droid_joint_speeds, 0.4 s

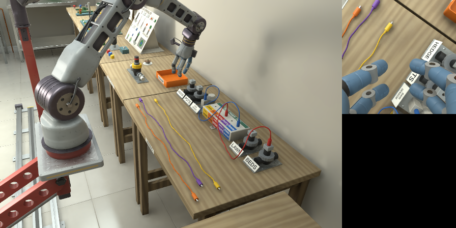R joints -19 39 81 17 65 -25, 828 270 1042, -15 22 -96, 81 59 1, 27, tips 18 -22 147, 18 22 146, -18 22 147, -18 -22 147. Torso joints 455. Base. Camera 240 -952 1602, 35 78 -51, 92 -40 2

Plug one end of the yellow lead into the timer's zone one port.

[0.15, -0.05, 0.44, 1.04, -0.15, -0.24, 0.78, 0.000, 0.000, 0.000, 0.000, 0.000, 0.000, 0.000, 0.000, 0.000, 0.000, 0.000, 0.000, 0.000, 0.000, 0.000, 0.000]
